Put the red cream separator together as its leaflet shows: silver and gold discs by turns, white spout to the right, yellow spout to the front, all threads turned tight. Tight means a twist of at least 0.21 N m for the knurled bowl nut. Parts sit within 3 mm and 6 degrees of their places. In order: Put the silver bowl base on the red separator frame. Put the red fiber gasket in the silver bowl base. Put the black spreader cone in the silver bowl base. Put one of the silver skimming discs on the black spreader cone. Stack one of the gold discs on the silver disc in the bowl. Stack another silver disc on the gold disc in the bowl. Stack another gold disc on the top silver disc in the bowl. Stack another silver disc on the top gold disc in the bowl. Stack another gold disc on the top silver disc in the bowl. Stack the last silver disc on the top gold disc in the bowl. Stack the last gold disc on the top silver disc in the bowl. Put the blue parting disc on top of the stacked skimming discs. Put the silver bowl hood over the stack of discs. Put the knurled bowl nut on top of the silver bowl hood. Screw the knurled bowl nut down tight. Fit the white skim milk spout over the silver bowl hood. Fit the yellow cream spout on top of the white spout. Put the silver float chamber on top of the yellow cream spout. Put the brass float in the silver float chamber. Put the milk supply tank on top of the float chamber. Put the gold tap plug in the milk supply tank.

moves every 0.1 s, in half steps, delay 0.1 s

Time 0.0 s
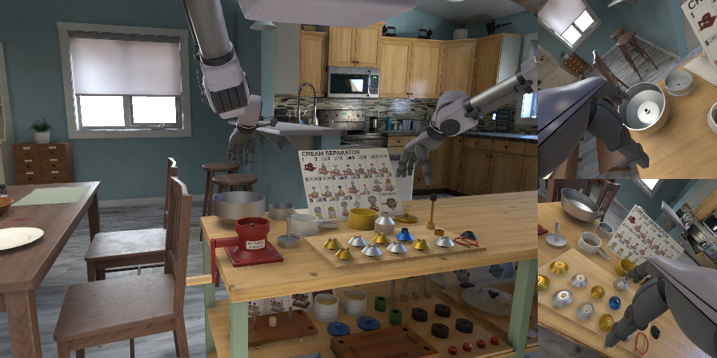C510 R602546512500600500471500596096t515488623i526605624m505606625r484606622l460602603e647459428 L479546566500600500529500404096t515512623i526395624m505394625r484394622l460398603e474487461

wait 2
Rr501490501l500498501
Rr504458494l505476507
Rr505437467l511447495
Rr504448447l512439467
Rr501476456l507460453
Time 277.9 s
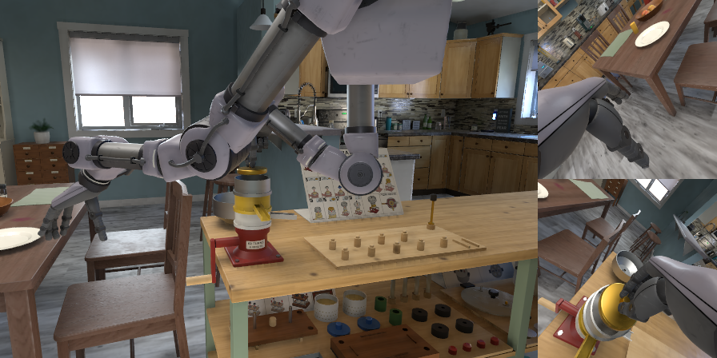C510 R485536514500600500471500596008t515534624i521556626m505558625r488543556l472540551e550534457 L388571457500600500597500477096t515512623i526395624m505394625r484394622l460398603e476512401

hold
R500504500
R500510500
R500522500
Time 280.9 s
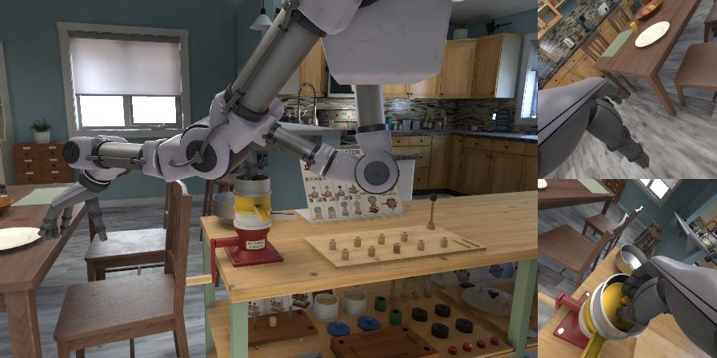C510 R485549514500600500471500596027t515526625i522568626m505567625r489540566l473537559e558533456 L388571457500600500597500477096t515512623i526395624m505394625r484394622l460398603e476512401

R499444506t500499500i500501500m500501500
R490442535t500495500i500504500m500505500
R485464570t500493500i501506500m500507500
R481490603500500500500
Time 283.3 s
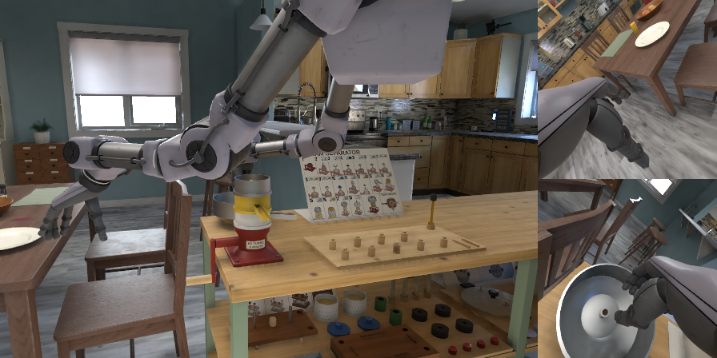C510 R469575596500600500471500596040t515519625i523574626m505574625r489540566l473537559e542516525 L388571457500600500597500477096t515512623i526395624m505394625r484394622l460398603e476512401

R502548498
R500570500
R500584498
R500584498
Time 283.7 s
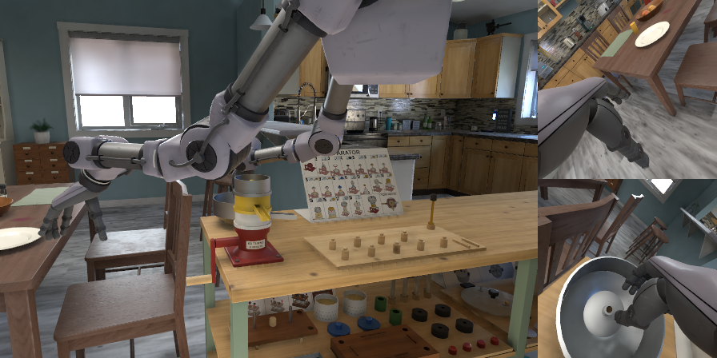C510 R469583597500600500471500596040t515519625i523574626m505574625r489540566l473537559e538518522 L388571457500600500597500477096t515512623i526395624m505394625r484394622l460398603e476512401

R500576500
R500562500
R500538500
hold
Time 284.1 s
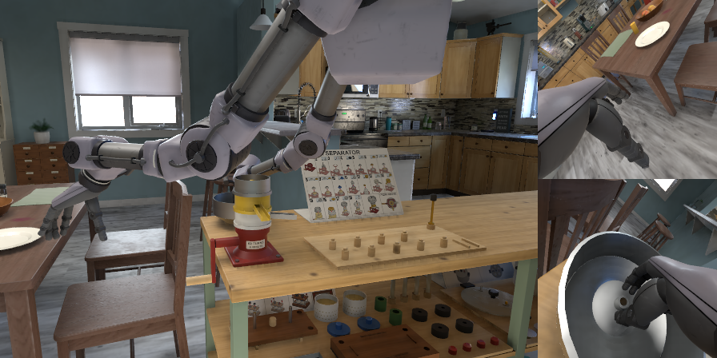C510 R469599596500600499471500596040t515519625i523574626m505574625r489540566l473537559e527519518 L388571457500600500597500477096t515512623i526395624m505394625r484394622l460398603e476512401

hold
Rt500503500i500497500m500498500
Rt500506500i499494500m500495500
Rt500506500i499494500
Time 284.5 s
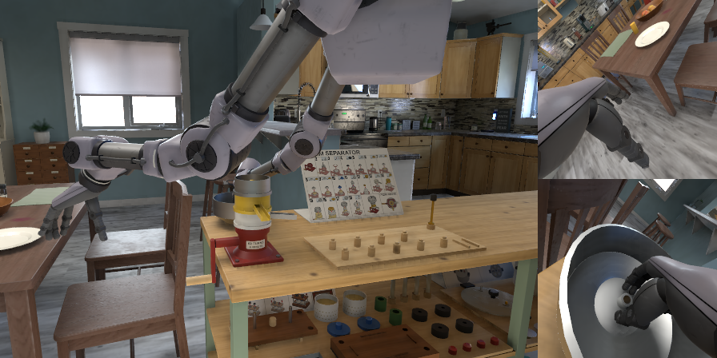C510 R469601596500600500471500596039t515520625i523574626m505574625r489540566l473537559e526519517 L388571457500600500597500477096t515512623i526395624m505394625r484394622l460398603e476512401

R500500500t500505500i499493500m500495500
Rt500505500i499493500m500495500
Rt500505500i499493500m500495500
Rt500505500i499493500m500495500
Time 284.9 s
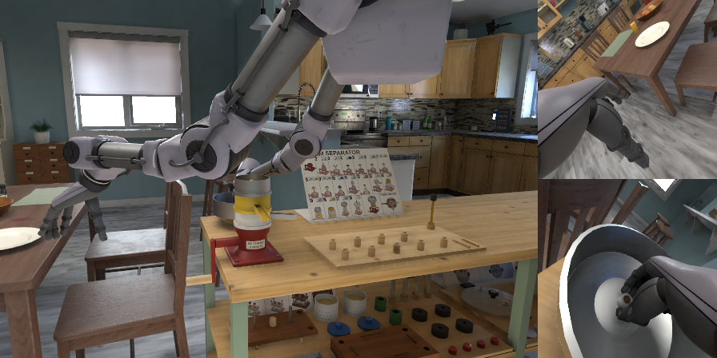C510 R469601596500600500471500596025t515527625i522565626m505568625r489540566l473537559e526519517 L388571457500600500597500477096t515512623i526395624m505394625r484394622l460398603e476512401

Rt500505500m500495500
Rt500500499i500498499m500495500
Rm500495500
Rt501510498i499492498m500497499
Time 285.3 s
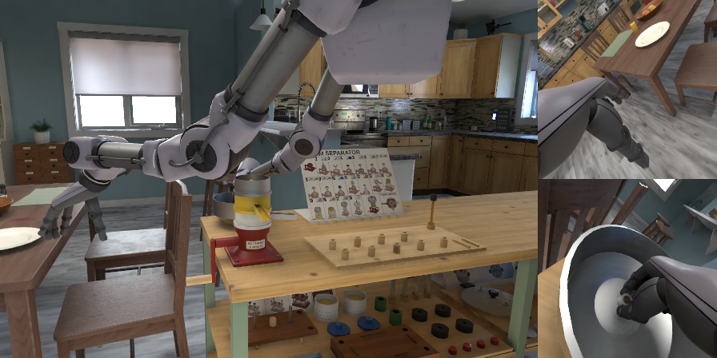C510 R469601596500600500471500596018t515529625i522562626m505562626r489540566l473537559e526519517 L388571457500600500597500477096t515512623i526395624m505394625r484394622l460398603e476512401

Rt502524493i499486496m500493496r500501498l500500498
Rt503528491i499484495m500491495r500500497
Rm500490495l500500497
Rt503529489i499483494m500489495r500500497
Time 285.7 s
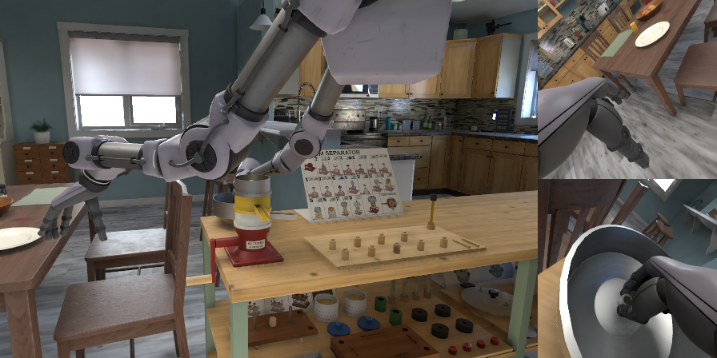C510 R469601596500600500471500596015t515530625i522560626m505561625r489540564l473537558e526519517 L388571457500600500597500477096t515512623i526395624m505394625r484394622l460398603e476512401

Rt503532487i499482493m500487494r500500497l500500498
Rt504535485i498480492m500486493l500500498
Rr500500497l500500498
Rl500500498
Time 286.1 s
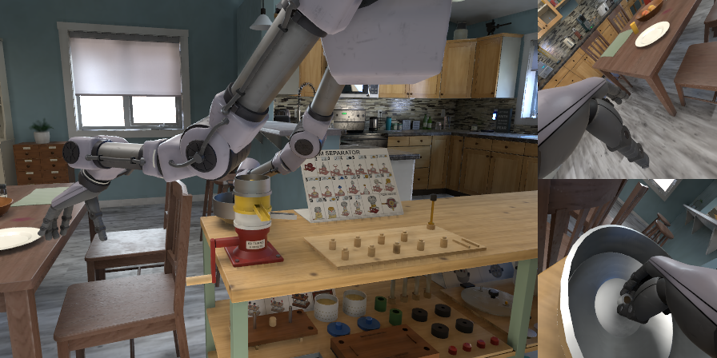C510 R469601596500600500471500596014t515531625i522560626m505561625r489540561l473537556e526519517 L388571457500600500597500477096t515512623i526395624m505394625r484394622l460398603e476512401

Rr500501497l500501498
hold
hold
Rr500501499l500501498
R502500502
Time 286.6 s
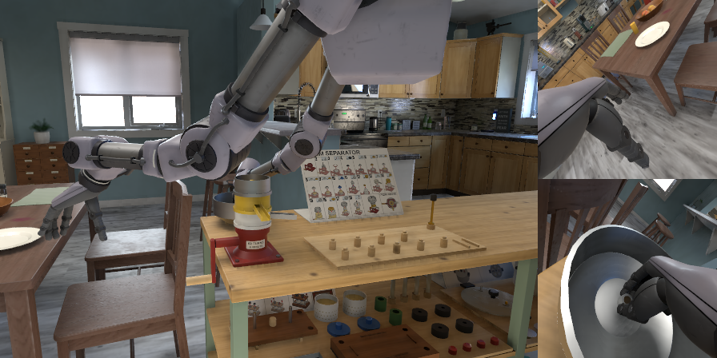C510 R469601596500600500471500596014t515531625i522560626m505561625r488541557l473538553e526519517 L388571457500600500597500477096t515512623i526395624m505394625r484394622l460398603e476512401

hold
Rt503534485r500501499l500501499
hold
R500490500
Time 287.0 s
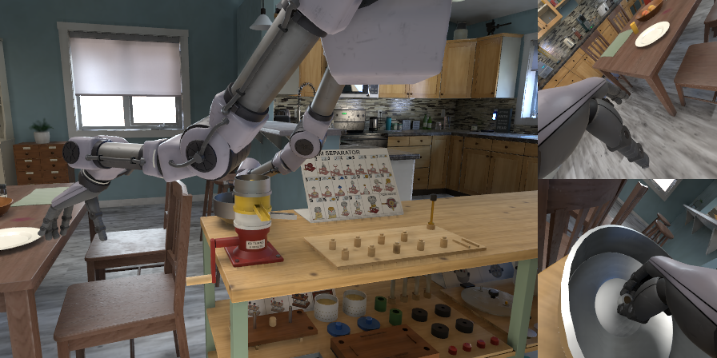C510 R469601596500600500471500596014t515531625i522560626m505561625r488542556l472539551e526519517 L388571457500600500597500477096t515512623i526395624m505394625r484394622l460398603e476512401

R500472500
R498444498
R497418490
R497398478t508534485i499482492m500484492
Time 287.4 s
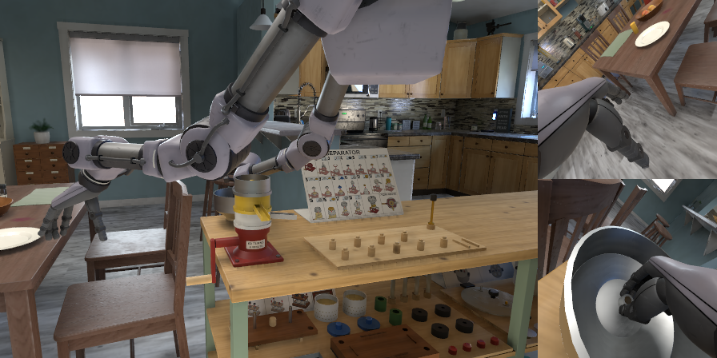C510 R469594596500600500472500596014t511532624i521559626m505562625r488543556l472540551e531520518 L388571457500600500597500477096t515512623i526395624m505394625r484394622l460398603e476512401

R496384464
R495380460
R495374458
R497376458
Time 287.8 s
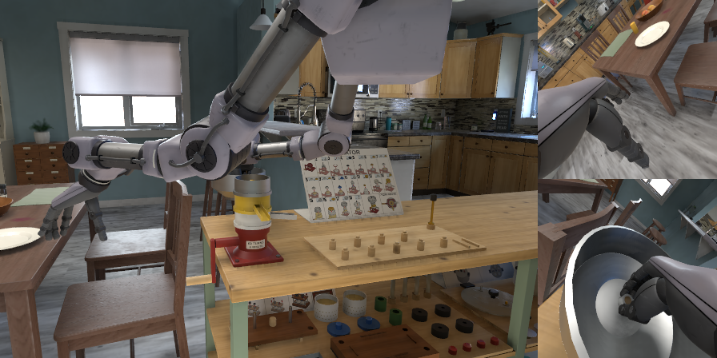C510 R468571589500600501472499596014t512532624i521559626m505562625r488543556l472540551e546518522 L388571457500600500597500477096t515512623i526395624m505394625r484394622l460398603e476512401

R497378458
R495378458t508534485
R495376458
R495394462
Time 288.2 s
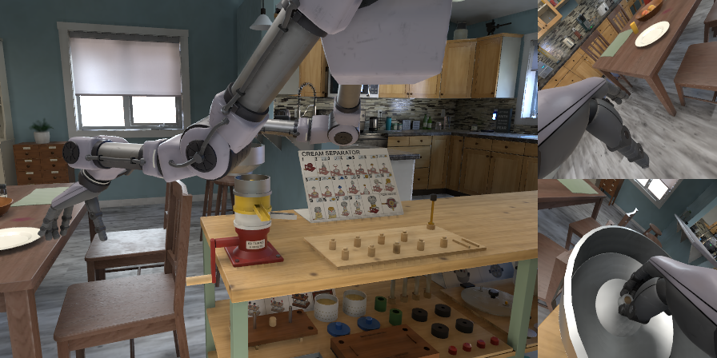C510 R468547580500600500471499596014t513532624i521559626m505562625r488543556l472540551e553511530 L388571457500600500597500477096t515512623i526395624m505394625r484394622l460398603e476512401

R496420470
R498452480
hold
hold
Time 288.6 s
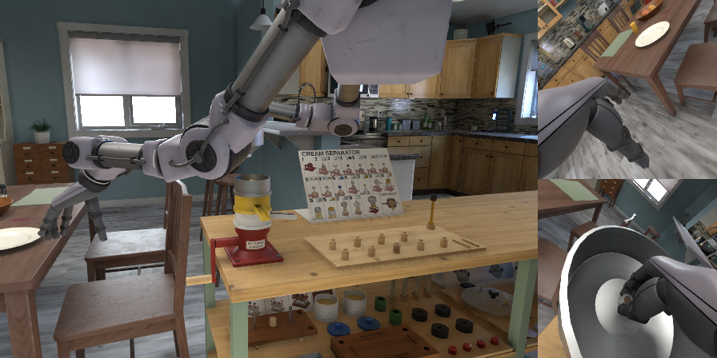C510 R467533574500600500471500596014t514531625i522559626m505561625r488543556l472540551e554505536 L388571457500600500597500477096t515512623i526395624m505394625r484394622l460398603e476512401

hold
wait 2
R498496500
hold
hold
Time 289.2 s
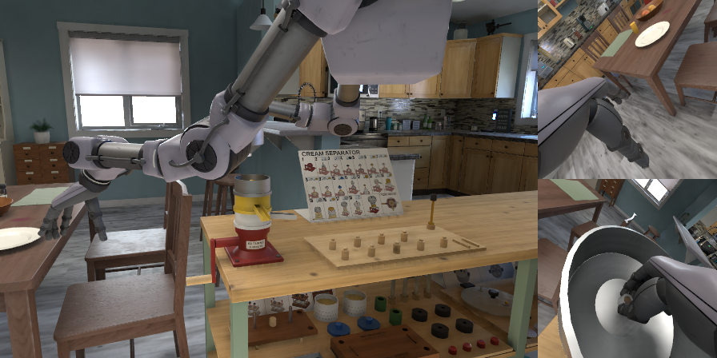C510 R467533574500600500471500596014t514532625i522559626m505561625r488543556l472540551e554505536 L388571457500600500597500477096t515512623i526395624m505394625r484394622l460398603e476512401

hold
hold
B497506500
B491516500
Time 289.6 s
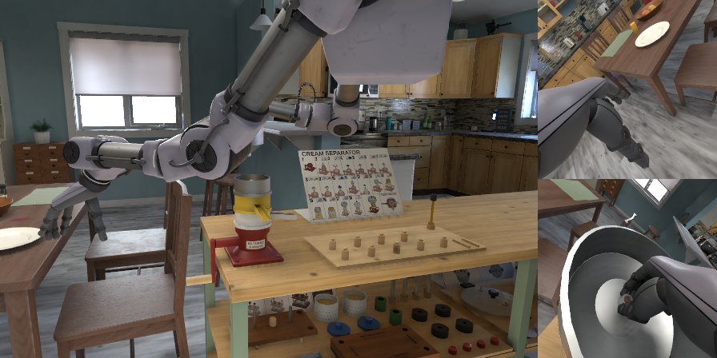C510 R467533574500600500471500596014t514532625i522559626m505561625r488543556l472540551e554505536 L388571457500600500597500477096t515512623i526395624m505394625r484394622l460398603e476512401

R500500498t508534484 B483529500
B477539500
B473547500
Rt505533485i498480492 B469554500
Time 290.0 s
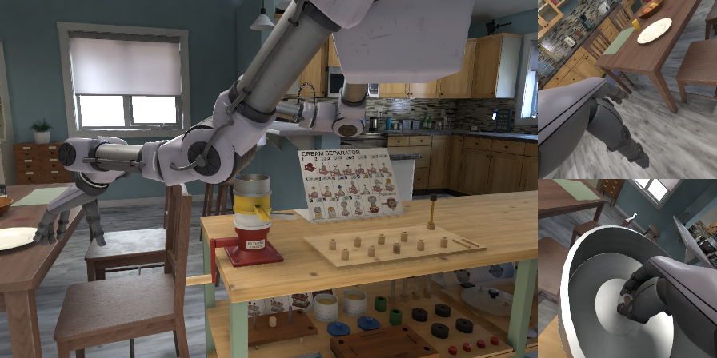C510 R470533563500600500471500596014t516532624i522560626m505561625r488543556l472540551e557505525 L391571446500600500597500477096t515512623i526395624m505394625r484394622l460398603e479512389

B467557500
Rt502532485 B467559500
B468556500
B471550500
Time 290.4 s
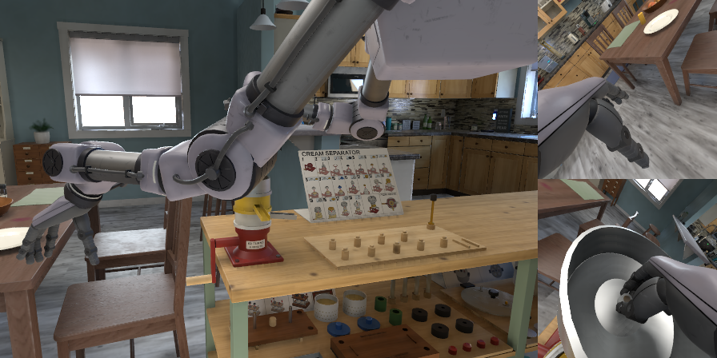C510 R478533538500600500471500596013t518533624i522560626m505561625r488543556l472540551e564505499 L399571420500600500597500477096t515512623i526395624m505394625r484394622l460398603e487512364

B475543500
B480535500
Rt502532485 B487523500
B494511500
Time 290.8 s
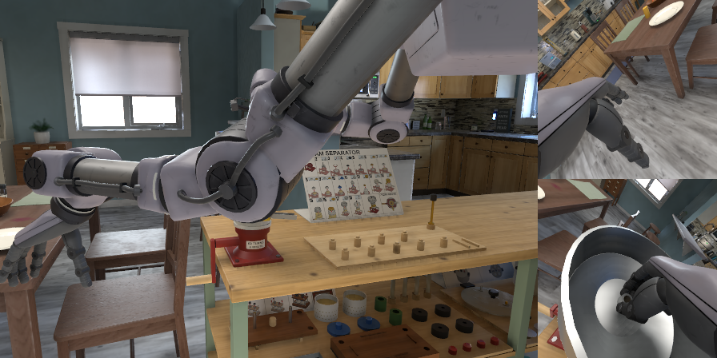C510 R484533517500600500471500596013t517533624i522560626m505561625r488543556l472540551e571505479 L405571400500600500597500477096t515512623i526395624m505394625r484394622l460398603e493512344

hold
hold
hold
hold
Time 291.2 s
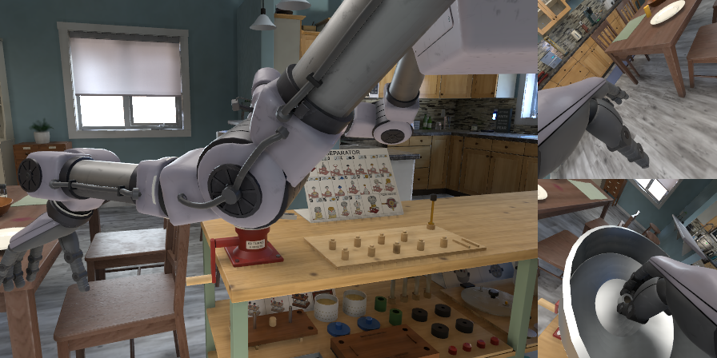C510 R485532515500600500471500596013t516532624i522560626m505561625r488543556l472540551e571505476 L406571397500600500597500477096t515512623i526395624m505394625r484394622l460398603e494512341

hold
Rt502532486
hold
hold
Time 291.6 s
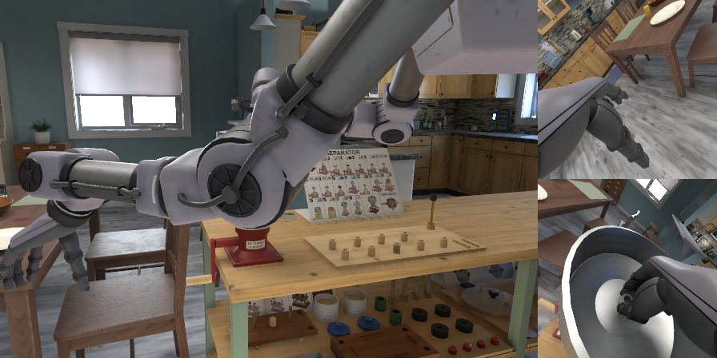C510 R485533515500600500471500596013t516532624i522560626m505561625r488543556l472540551e571505476 L406571397500600500597500477096t515512623i526395624m505394625r484394622l460398603e494512341

R500502498502500504500
R500506496505500505500
R500516498
R498522500
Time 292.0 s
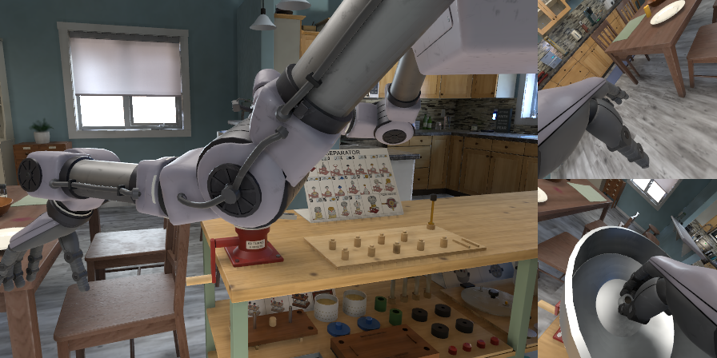C510 R485533514498600501471498596014t513532624i521559626m505562625r488543556l472540551e573505475 L406571397500600500597500477096t515512623i526395624m505394625r484394622l460398603e494512341

R498526500500500502500
R500526500
R502528500
R500526500t506533485i499482492m500483491
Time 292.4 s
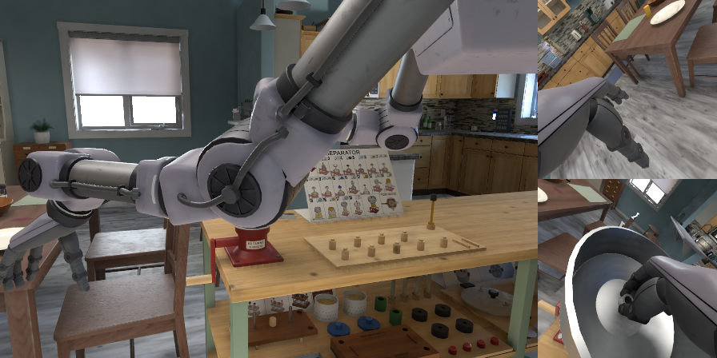C510 R485539514497600502471497596014t513532624i521559626m505562625r488543556l472540551e573509472 L406571397500600500597500477096t515512623i526395624m505394625r484394622l460398603e494512341

R500514500
hold
hold
hold
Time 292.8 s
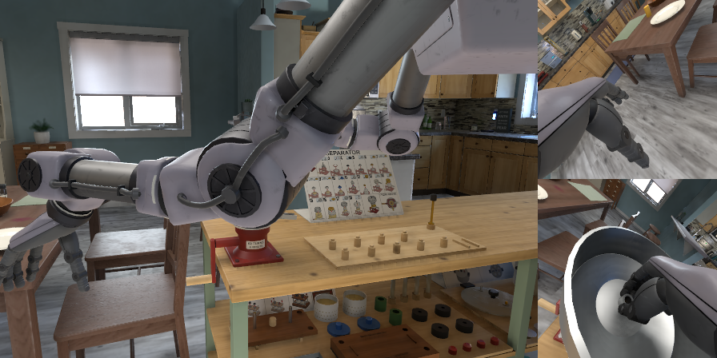C510 R485542514497600502471497596014t514532624i521559626m505562625r488543556l472540551e573511470 L406571397500600500597500477096t515512623i526395624m505394625r484394622l460398603e494512341

R500500500t504525490i499486495m500487494
Rt501509498i500495499m500495499
Rt500499500i500501500m500501500
hold
Ri500501499m500501499
Rt500500499
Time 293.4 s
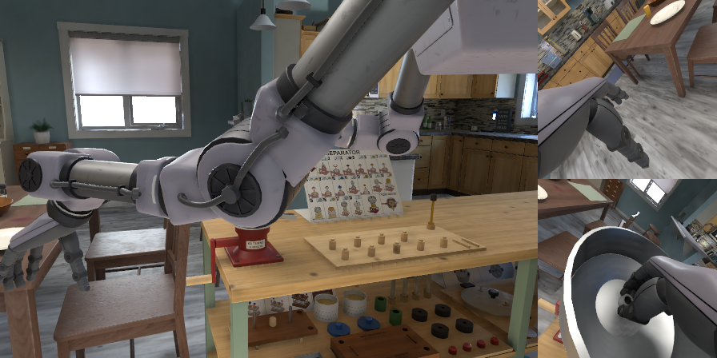C510 R485542514497600502471497596018t514530624i522561626m505564625r488543556l472540551e573511470 L406571397500600500597500477096t515512623i526395624m505394625r484394622l460398603e494512341

Rt500498500i500502500m500503500
Rt501494500i501508500m500507500r500499503l500499502
Rt501491500i501512500m500510500r500499505l501498505
Rt501493500r500499505l501497506
Ri500505500m500503500r500499506l500499505
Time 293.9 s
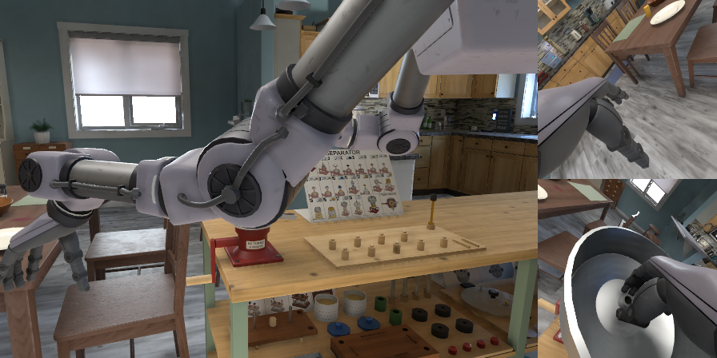C510 R485542514497600502471497596033t514523624i523570626m505572625r488542559l473538554e573511470 L406571397500600500597500477096t515512623i526395624m505394625r484394622l460398603e494512341

Rm500499500r500499505l500500504
Rr500499504
Ri500499500l500500502
Rt500501500
Rr500500501
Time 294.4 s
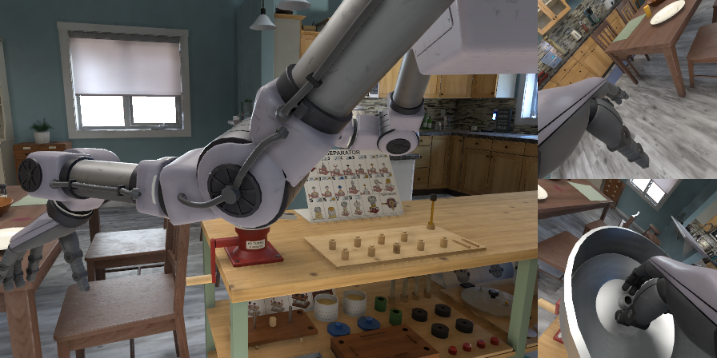C510 R485542514497600502471497596037t515521624i523572626m505572625r489540565l473537559e573511470 L406571397500600500597500477096t515512623i526395624m505394625r484394622l460398603e494512341

hold
R500498500
R500480500
R498456500
R498430502
R500412502
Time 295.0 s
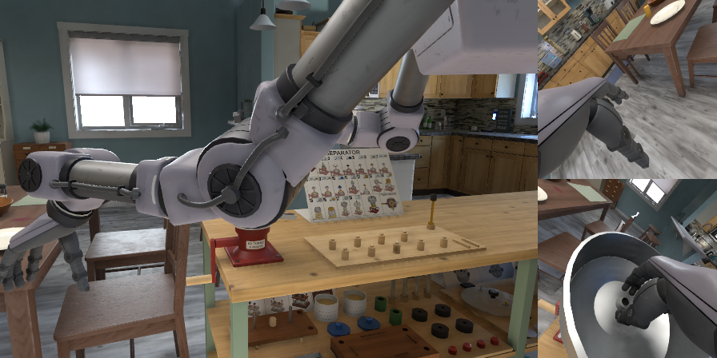C510 R485538514497600502471497596036t515521624i523572626m505572625r489540566l473537559e573508472 L406571397500600500597500477096t515512623i526395624m505394625r484394622l460398603e494512341

R500404502
R500404500t500498500i500502500m500502500
R500422500
R500442500
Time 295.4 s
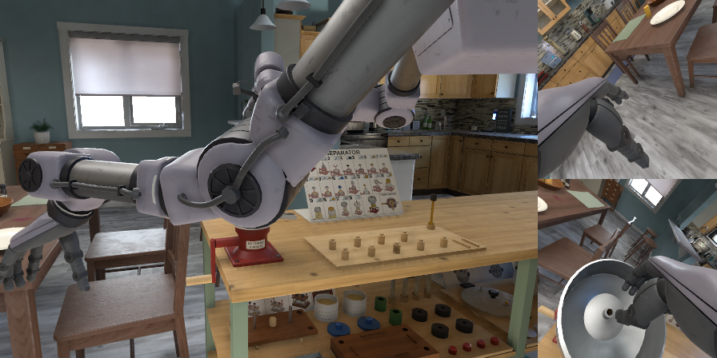C510 R485520514497600502471497596036t515521624i523572626m505572625r489540566l473537559e574494484 L406571397500600500597500477096t515512623i526395624m505394625r484394622l460398603e494512341

R500470500
hold
hold
R500500500
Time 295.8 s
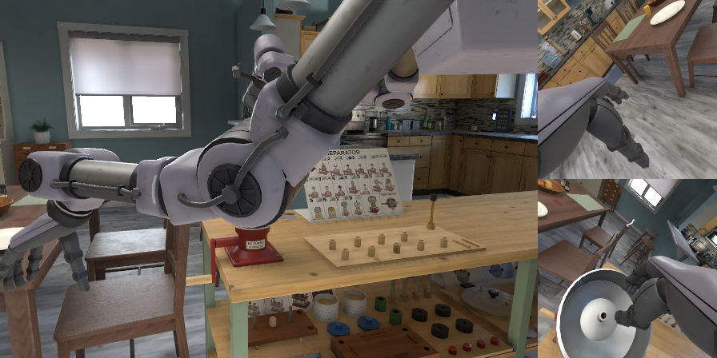C510 R485512514497600502471497596040t515520624i523574626m505574625r489540566l473537559e575484489 L406571397500600500597500477096t515512623i526395624m505394625r484394622l460398603e494512341

B500500499
B500499490
B499499473
B497498454
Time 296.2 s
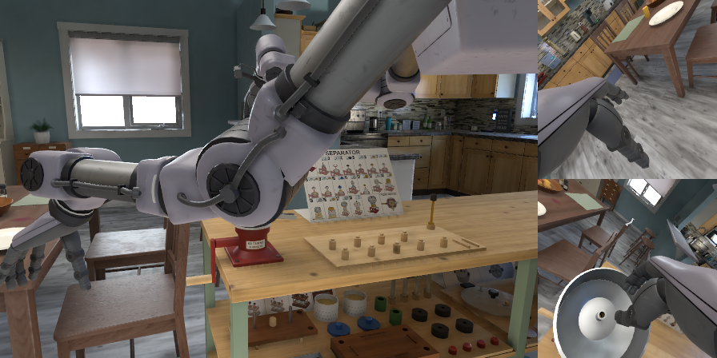C510 R487512515497600502473497596040t515520624i523574626m505574625r489540566l473537559e576484489 L406571400500600500597500476096t515512623i526395624m505394625r484394622l460398603e494512341

B496497441
B496497436
B496498440
B497498450
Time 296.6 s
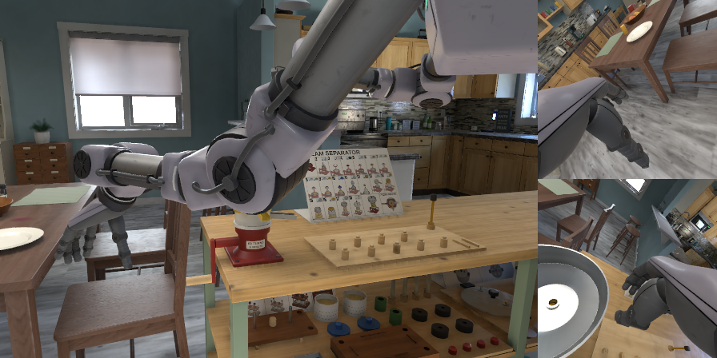C510 R517512526497600503489497599040t515520624i523574626m505574625r489540566l473537559e598484485 L418571426500600500592500460096t515512623i526395624m505394625r484394622l460398603e494512352

B498499466
hold
hold
hold
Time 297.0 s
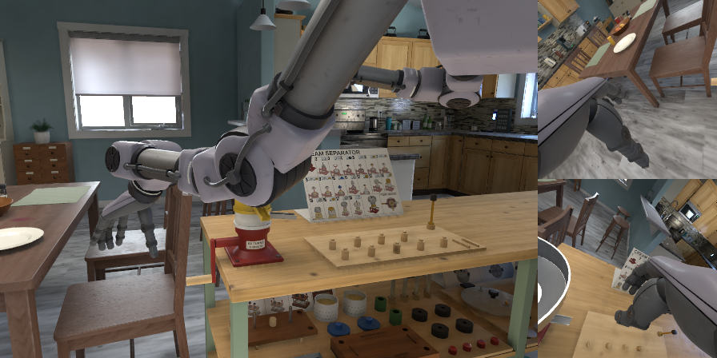C510 R532512529497600503498497600040t515520624i523574626m505574625r489540566l473537559e613484481 L425571438500600500588500452096t515512623i526395624m505394625r484394622l460398603e495512359

hold
hold
hold
R502502502500502500500
R514514512500510500500
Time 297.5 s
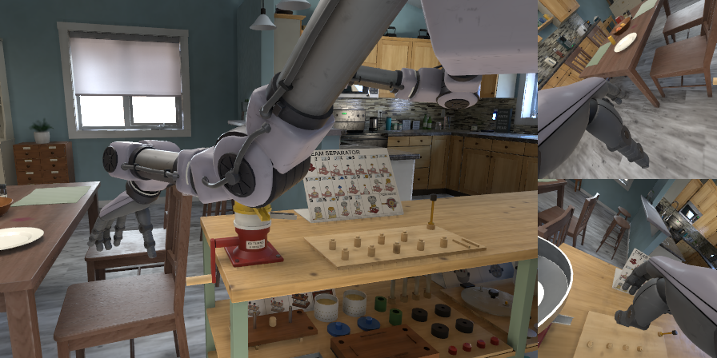C510 R531512529497600503497497600040t515520624i523574626m505574625r489540566l473537559e612484481 L425571437500600500588500453096t515512623i526395624m505394625r484394622l460398603e495512359

R527532525502522500500
R550552542502540500500
R569568554502552500500
R582574562504554498500
